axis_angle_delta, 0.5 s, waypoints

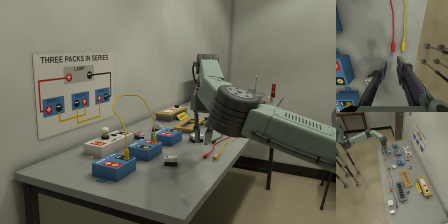R 739 -246 81, -1 5 -100, -100 -2 1, 25. Base. Camera 404 722 388, 43 -88 -21, -90 -44 2

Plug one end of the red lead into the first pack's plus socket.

position: -0.1 -0.3 -1.0; rotation: 0.61 -0.19 -0.77 1.9
base: 0.0 0.0 0.0
